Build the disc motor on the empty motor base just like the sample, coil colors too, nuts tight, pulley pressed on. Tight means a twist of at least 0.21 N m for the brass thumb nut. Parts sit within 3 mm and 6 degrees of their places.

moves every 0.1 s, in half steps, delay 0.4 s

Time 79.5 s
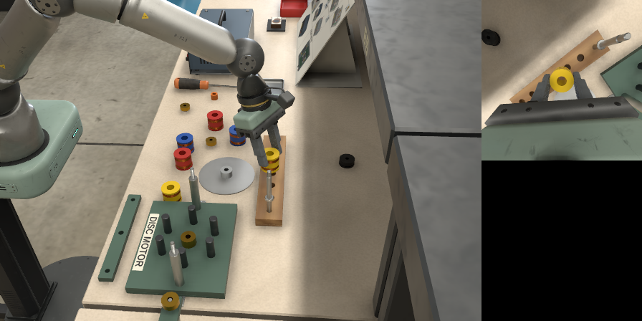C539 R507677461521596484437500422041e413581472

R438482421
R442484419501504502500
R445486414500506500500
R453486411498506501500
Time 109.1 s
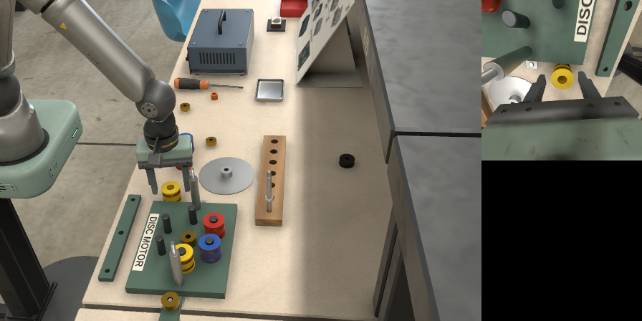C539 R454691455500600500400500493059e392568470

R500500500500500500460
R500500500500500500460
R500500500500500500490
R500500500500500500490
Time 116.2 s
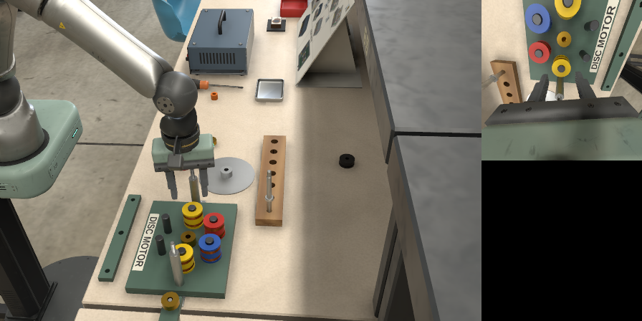C539 R467672435501600500400500491049e393570465

R487520595500470500500e488488524
R488532593501470502500
R487536595501470502500
R488540593500472500500
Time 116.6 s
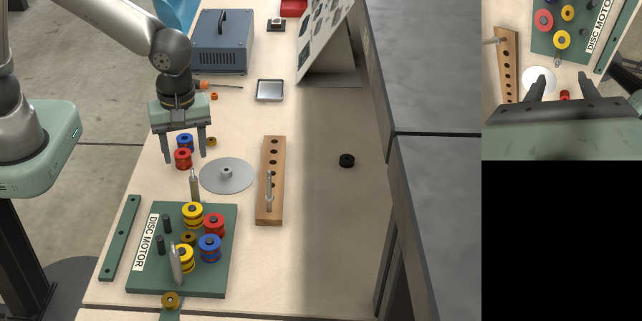C539 R465661449500600500403500476060e386564474

R487540591500472500500
R485540589502472499500
R487542588502476499500
R490544581500478500500
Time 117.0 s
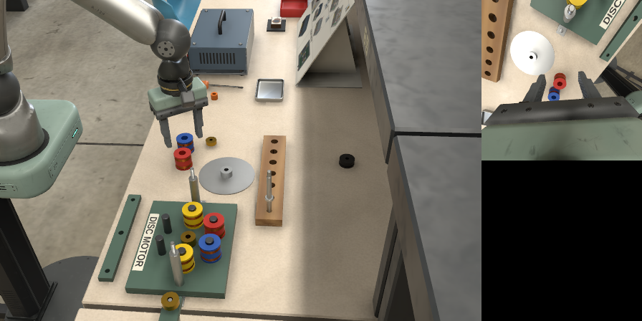C539 R462667470500600500411500454060e385562479

R492542560500484500500
R494536536500492500500
R499522516
R501508504
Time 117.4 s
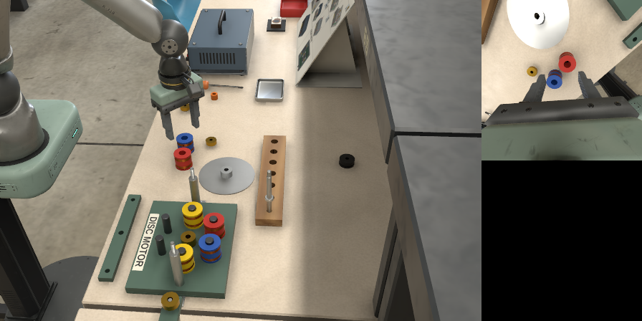C539 R459677490501600500422500437060e388562483

hold
hold
R500520500e513510488
R499538498
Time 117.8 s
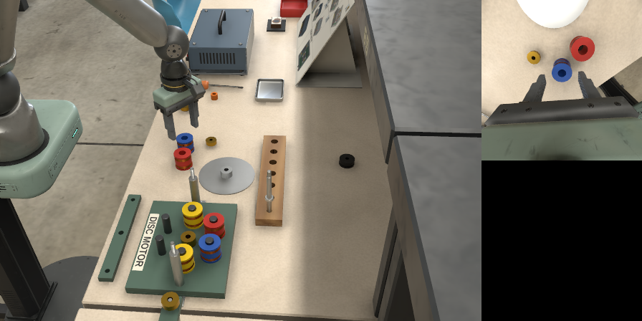C539 R458684500500600500428500431060e393564485

R500540497
R500530500
R500516500500498500500
R500506500
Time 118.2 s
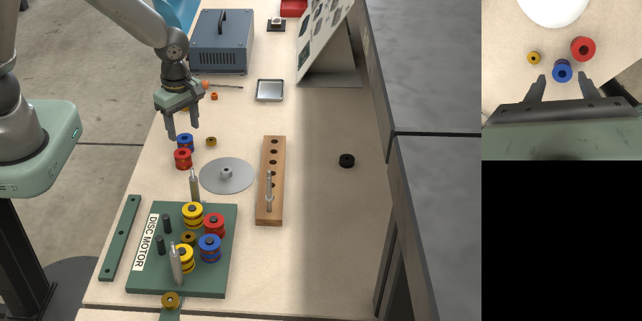C539 R458686500500600500428500431060e394565484

hold
R500500500500500500460
R500498500500500500460
R500498500500500500460
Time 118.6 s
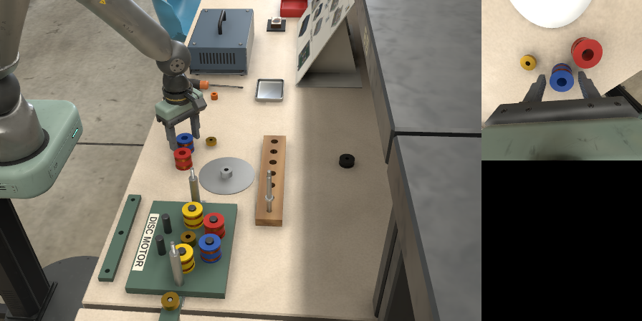C539 R458693499500600500428500431060e398568483

R500500500500500500490
R500500500500500500490
R500498500500500500490
hold
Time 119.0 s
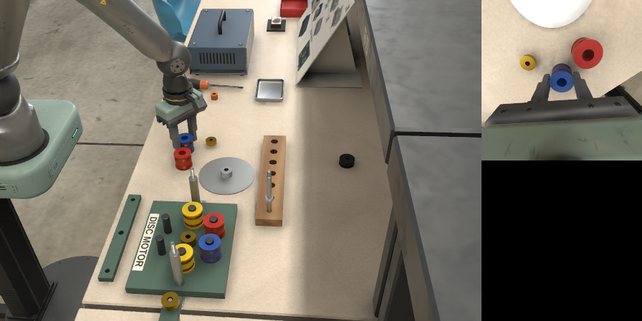C539 R458693499500600500428500430041e399568482

hold
hold
hold
R500500500
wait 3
R500478500
R502456499
R499442491
R498436477500498500500
R496444446500494500500
R496458419500488500500
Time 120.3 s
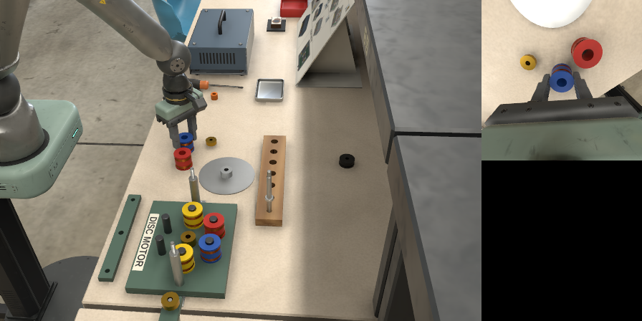C539 R458691499500600500428500430041e397567483

R498474401501486502500
R497486396500486500500
R495494393500484500500e488506459
R493494394500484500500e490508455
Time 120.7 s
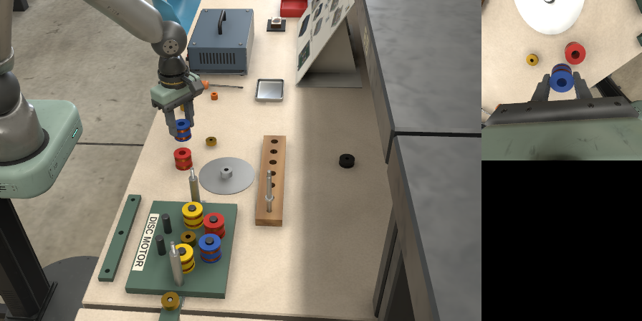C539 R457678493500600500430500429041e388562483

R495494393500484500500
R496492395498484501500
R496494395497484500500
R496494395499486498500
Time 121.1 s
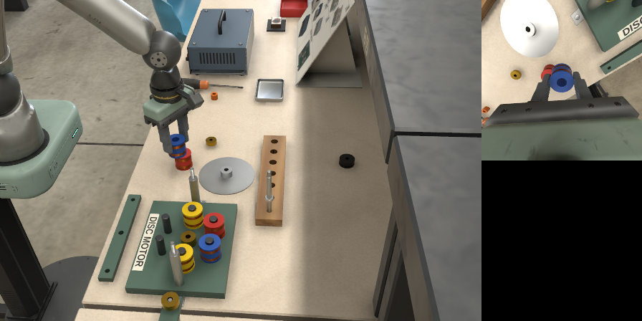C539 R456674471500600501438501421041e384562476

R495498400500488500500
R496502412500490500500
R498510440500494500500
R498518467500496500500e503514473
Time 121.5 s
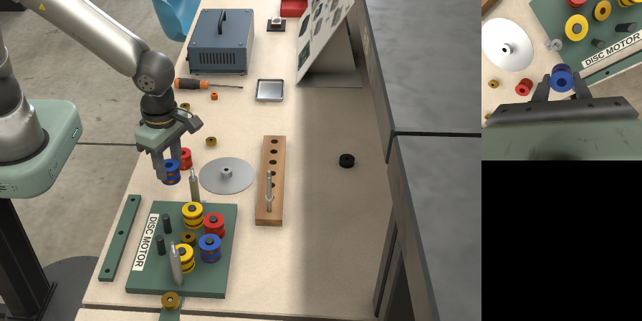C539 R455673447500600500449500414041e382565467

R499512488e499508486
hold
R501498502
hold
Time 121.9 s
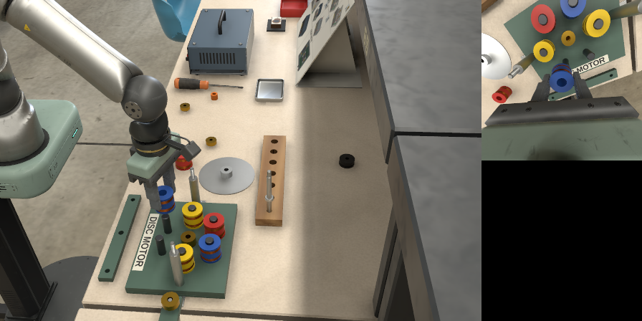C539 R454674429500600501455501411041e383569458

R500502500
R500504500
R500508500
R500510500
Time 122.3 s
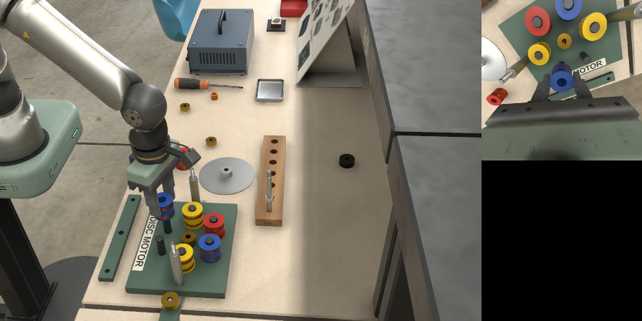C539 R454676427500600501456501410041e383570456

R500510500
R500510500
R500510500
R500508500
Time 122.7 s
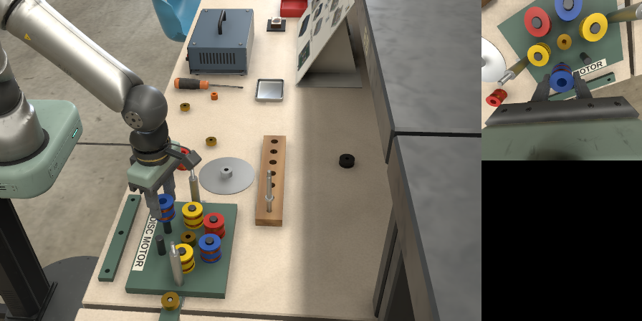C539 R454677427500600501456501410041e383570456

R500508500
R500510500
R500510500
R500510500
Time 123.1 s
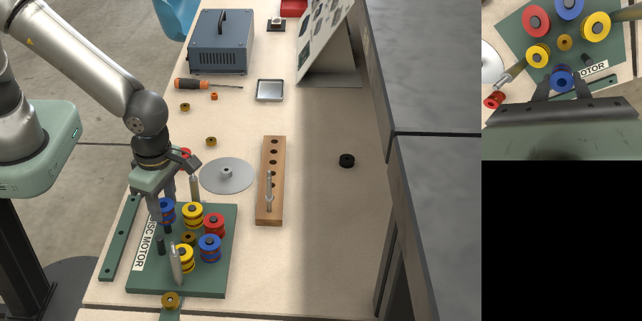C539 R454679427500600501456501410041e384571455

R500510500
R500510500
R500510500
R500510500
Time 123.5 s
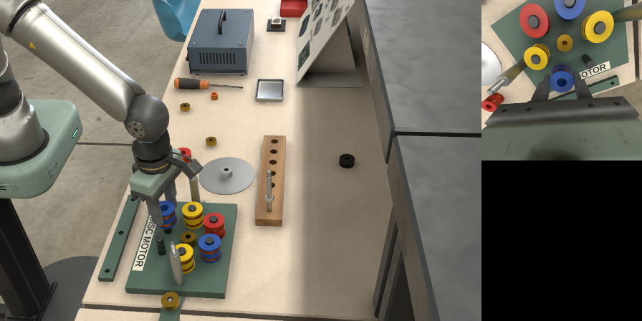C539 R454682427500600501456501410041e385572454

R500510500
R498508501
R498508501
R500510500
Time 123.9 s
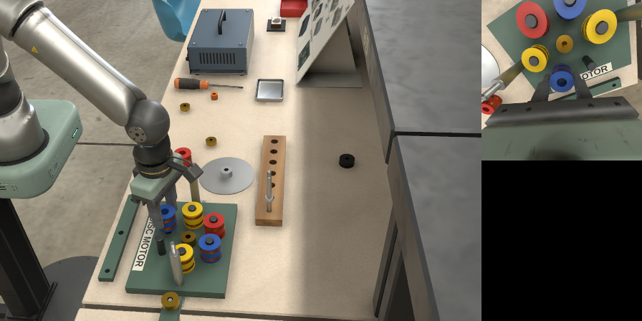C539 R454684427500600501456501410041e386573453

R500510500
R500510500
R500508500
R500506500
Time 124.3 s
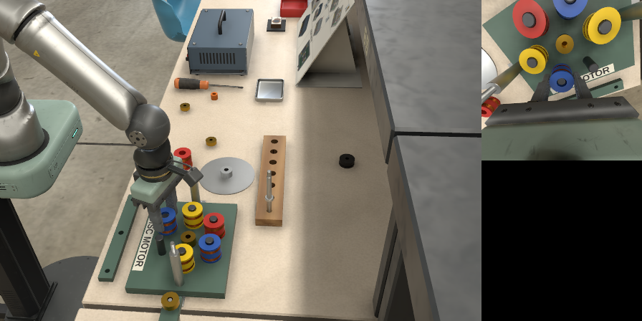C539 R454686427500600501456501410041e386573453

hold
R500502500500500500500
hold
R500500500
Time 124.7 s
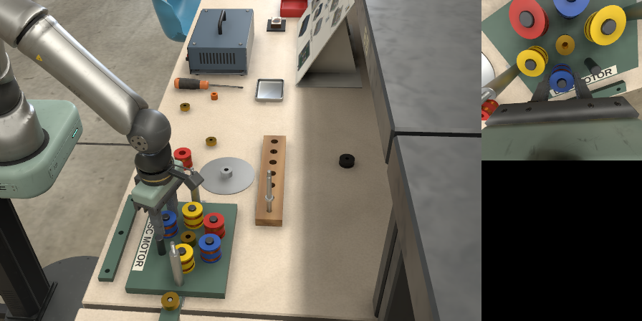C539 R454688427500600501456501410041e387574452

hold
hold
hold
R500500500500500500510
R500500500500500500508
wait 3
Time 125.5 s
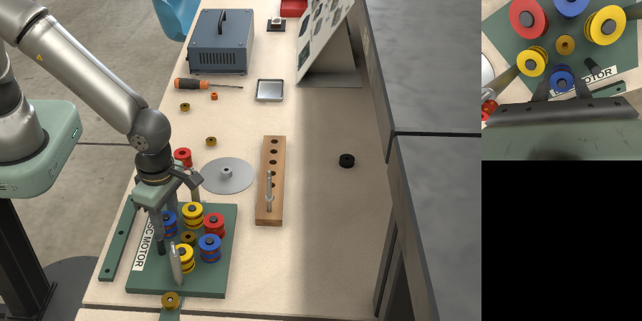C539 R454688427500600500456500410041e387574452

R500486500
R500470500
R500458507
R502452516
R503460542
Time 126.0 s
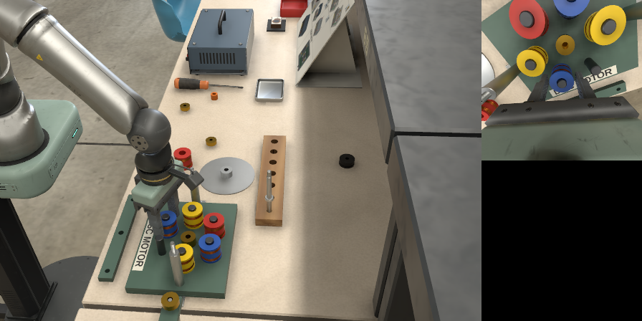C539 R454688427500600500456500410049e387574452

R503472569
R506488587
R506500594500500500511
R504508598
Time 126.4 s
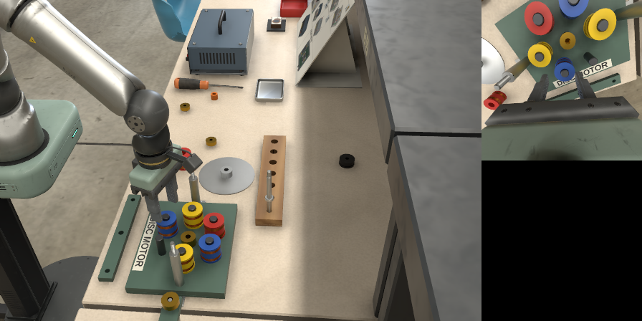C539 R455679430500600500456500410049e385571456

R505510600
R505510600e508494529
R507510599e510496525
R504512595
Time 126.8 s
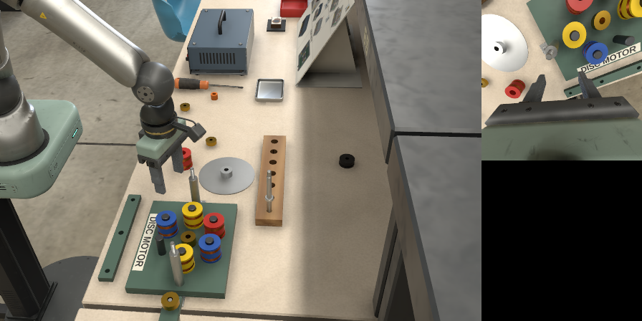C539 R456677449500600500456500410060e384566466

R507516591
R504522571
R501526543
R500520520
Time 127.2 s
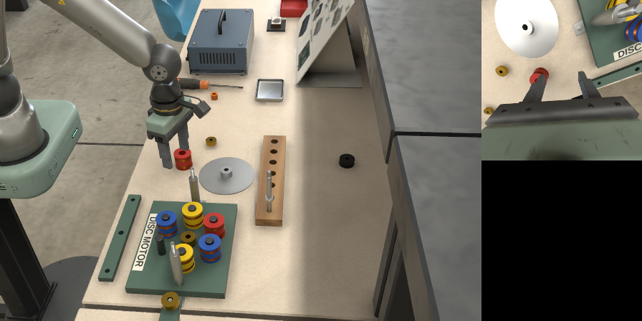C539 R457679471500600500456500410060e386564473

hold
hold
hold
hold
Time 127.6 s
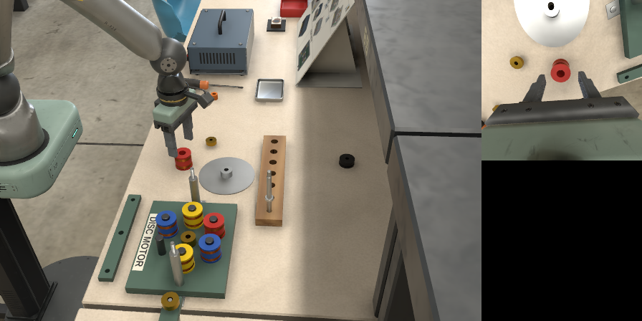C539 R457684484500600500456500410060e390564477

R502520499
R502538499
R500540500
R498530501
R498518501
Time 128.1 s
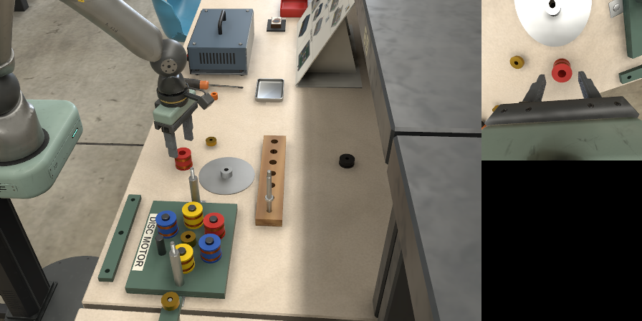C539 R458685485500600500456500410060e391565477

R500506500
hold
R500498500500500500460
R500500500500500500460
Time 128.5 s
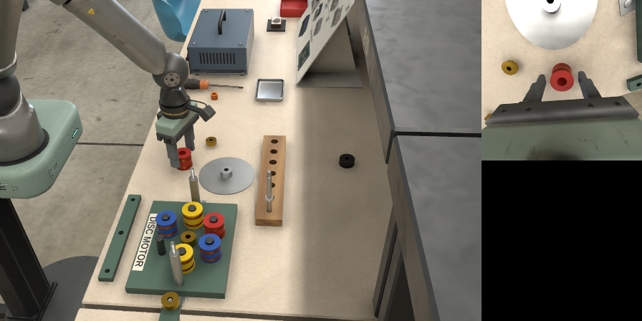C539 R458693485500600500456500410060e396568476

R500500500500500500460
R500500500500500500490
R500500500500500500490
R500500500500500500490
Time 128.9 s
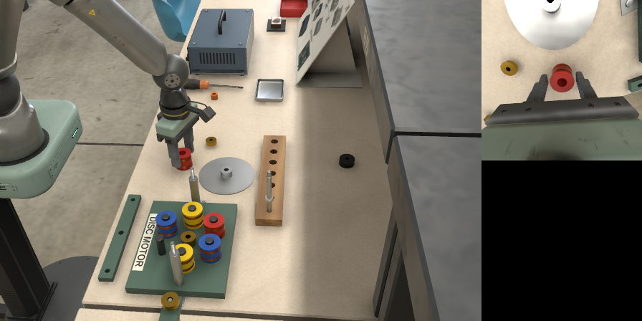C539 R458693485500600500456500410041e396568476

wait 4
R500482497
R500462490500502500500
R498450467500504500500
R495446442500508500500
R494454420500512500500e464490481
R493464409500512500500
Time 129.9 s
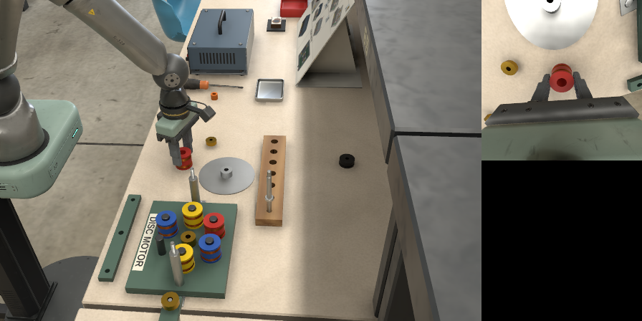C539 R458691484500600500456500410041e395567476

R496474402500514500500
R493476401500516500500
R493478401498514501500
R493478401498514501500
